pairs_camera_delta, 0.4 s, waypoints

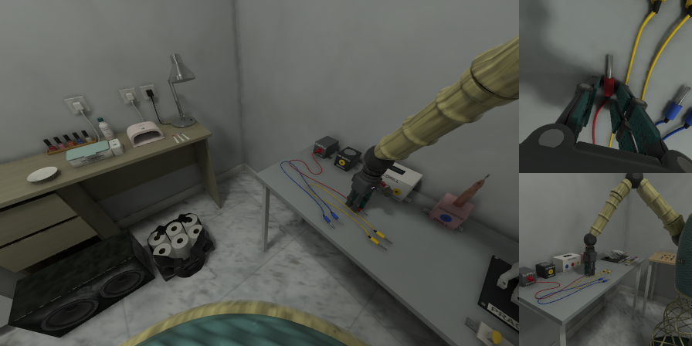R 393 125 752, 0 76 65, -91 28 -32, 28. Base. Camera 605, 0 -76 -65

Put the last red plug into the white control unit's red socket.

position x=+0 y=+4 z=+3 rotation rx=+0.2 ry=-0.1 rz=-0.1 grip=-28 | base forward=+0 left=+0 turn_left=+0.0
